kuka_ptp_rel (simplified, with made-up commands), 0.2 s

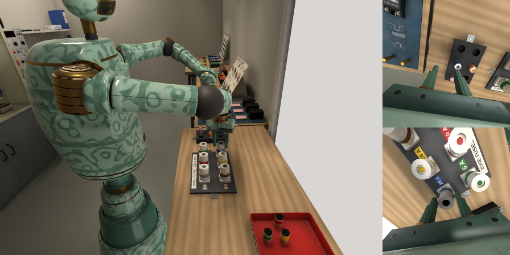R joints 84 9 -105 78 108 -86 38, 470 -16 72, 0 0 -100, -85 53 0, 43. L joints 102 37 -123 94 -105 72 -158, 483 224 105, 0 0 -100, -21 -98 0, 38. Torso joints 402. Base. Camera 234 -763 563, 13 88 -46, 98 -18 -6

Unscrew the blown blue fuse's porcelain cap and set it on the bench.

R: PTP_REL {A1 1.37, A2 -0.23, A3 -2.09, A4 0.30, A5 0.49, A6 2.39, A7 23.51}
